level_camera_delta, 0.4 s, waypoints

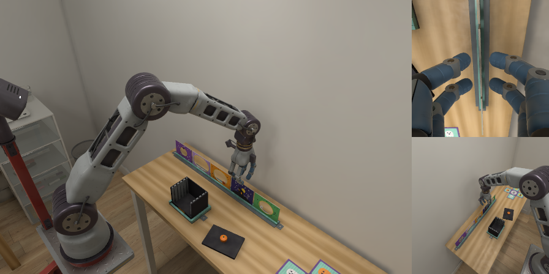R 138 821 868, 0 100 0, 72 1 69, 21, tips 18 -18 146, 18 19 147, -18 19 147, -18 -19 147. Camera 1767, 0 58 81, 100 1 0

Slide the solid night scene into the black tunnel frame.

R500530500500500500481t500510497i500485495m500485495r500515495
